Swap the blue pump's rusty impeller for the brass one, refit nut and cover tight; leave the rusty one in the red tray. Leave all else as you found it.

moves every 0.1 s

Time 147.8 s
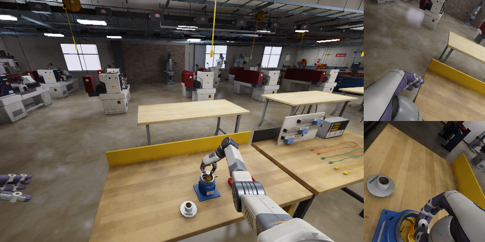C524 R539659411500600500400500507017t516531624i524563625m507563625r490543556l478542551e557610333 L390585319561558554573486433096t515512623i521394624m504394625r487393622l472396602e397620230

R499503499
hold
R500504500
R500504499
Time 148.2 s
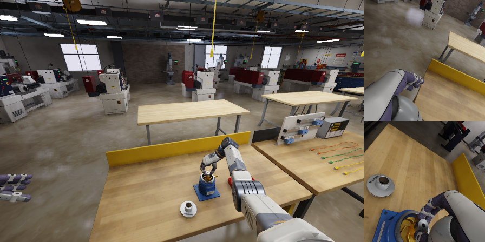C524 R539659412500600500400500507017t516531624i524563625m507563625r490543556l478542551e556609334 L390585319561558554573486433096t515512623i521394624m504394625r487393622l472396602e397620230

R499502499
hold
R499502500
R499503500
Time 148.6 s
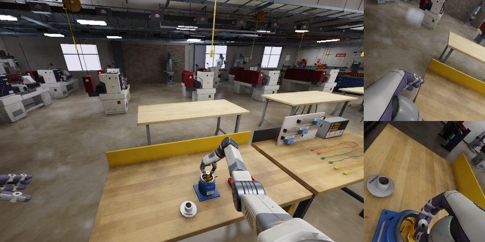C524 R539659412500600500400500507017t516531624i524563625m507563625r490543556l478542551e556609334 L390585319561558554573486433096t515512623i521394624m504394625r487393622l472396602e397620230

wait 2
R499502500
R499501500
R499501501
hold
